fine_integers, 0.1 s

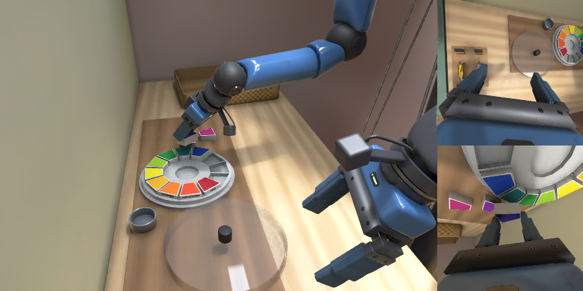R 491 -348 96, 37 -52 -77, 82 58 0, 45. L 494 198 213, 40 -37 -84, -47 -87 16, 94. Base. Camera 726 409 528, -35 -78 -52, -91 42 -3
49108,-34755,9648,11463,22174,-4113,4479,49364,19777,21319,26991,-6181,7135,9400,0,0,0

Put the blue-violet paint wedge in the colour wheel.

45904,-30305,8821,14133,20886,-5076,3988,49404,19741,21307,26991,-6183,7134,9400,-6,-11,0
